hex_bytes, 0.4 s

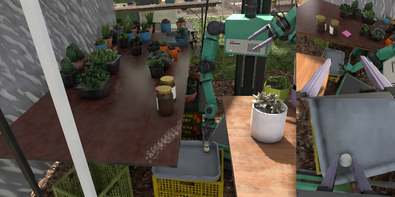R 284 1111 1395, -17 93 -32, -89 0 47, 32. L 488 418 1287, -77 59 24, 4 -33 94, 80. Camera 1443, -5 47 88, 100 10 0

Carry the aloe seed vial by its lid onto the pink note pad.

834804777800800800FFC800800800800800800000
